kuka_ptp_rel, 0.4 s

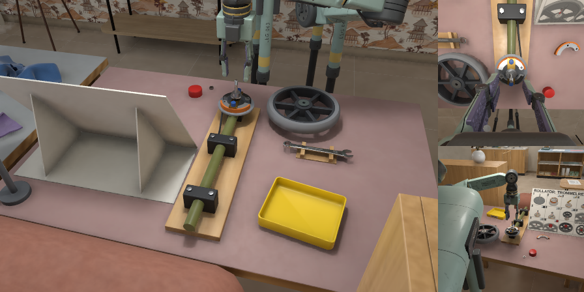R joints -15 111 71 103 65 103 104, 559 -298 968, 0 0 -100, -33 -95 0, 44. Torso joints 565. Base. Camera 1403 -389 1459, -75 4 -66, 7 100 -3

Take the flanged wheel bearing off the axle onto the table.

PTP_REL {A1 -0.02, A2 -0.43, A3 0.47, A4 0.51, A5 0.44, A6 -0.43, A7 -0.14}
GRIP(37.9)
